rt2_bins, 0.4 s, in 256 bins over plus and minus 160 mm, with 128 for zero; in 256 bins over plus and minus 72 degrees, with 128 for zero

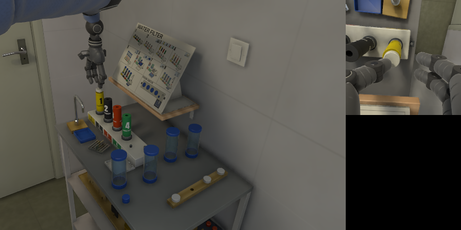R 957 70 208, 0 1 -100, 47 88 1, 39, tips 0 -31 176, 15 30 178, -15 30 178. Base. Camera -124 -708 814, 81 28 -51, 37 -92 8

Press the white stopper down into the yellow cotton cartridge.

0 130 133 112 128 128 128 188 128 128 128 128 128 128 128 128 128 128 128 128
